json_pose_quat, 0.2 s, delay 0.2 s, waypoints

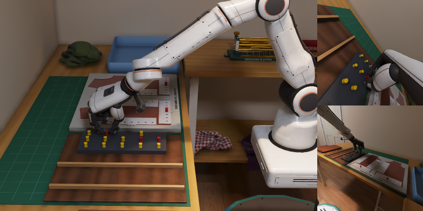R 717 32 45, 3 -31 -95, 100 0 3, 6, tips 21 47 177, 22 86 179, 9 62 106, -14 57 94, -31 55 84. Base. Camera 547 1293 785, -1 -89 -46, -100 0 1
{"arm": {"position": [0.717, 0.032, 0.045], "rotation": [0.122, 0.699, 0.698, -0.099], "gripper": 0.006, "thumb": [0.021, 0.047, 0.177], "index": [0.022, 0.086, 0.179], "middle": [0.009, 0.062, 0.106], "ring": [-0.014, 0.057, 0.094], "little": [-0.031, 0.055, 0.084]}, "base": [0.000, 0.000, 0.000]}

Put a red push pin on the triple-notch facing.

{"arm": {"position": [0.718, 0.031, 0.045], "rotation": [0.125, 0.698, 0.698, -0.102], "thumb": [0.022, 0.046, 0.177], "middle": [0.009, 0.062, 0.105], "little": [-0.030, 0.055, 0.084]}}
